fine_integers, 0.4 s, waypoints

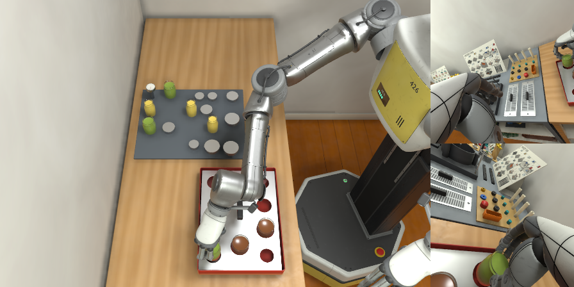R 722 205 104, 0 0 -100, 70 71 0, 36, tips 14 23 134, 26 76 135, 7 76 135, -11 46 60. L 384 449 362, 0 0 -100, -95 -30 0, 104, tips 9 10 133, 25 -112 135, 6 -113 135, -11 -113 131. Base. Camera 809 595 1268, -13 -54 -83, -97 24 0
72217,20478,10351,-11881,-29062,-25,3638,1410,2335,13410,2574,7572,13547,660,7615,13519,-1074,4633,6019,38399,44924,36166,25273,-18602,10,10370,877,991,13309,2488,-11246,13485,649,-11257,13531,-1136,-11319,13131,0,0,0

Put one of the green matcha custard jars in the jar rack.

72250,20545,8177,-11872,-29079,-40,2182,1510,4438,12911,2447,6577,13335,682,6453,13122,-1071,4593,6031,38399,44913,36168,25270,-18602,2,10370,877,991,13309,2492,-11246,13485,649,-11257,13531,-1139,-11319,13131,-2,-1,-2
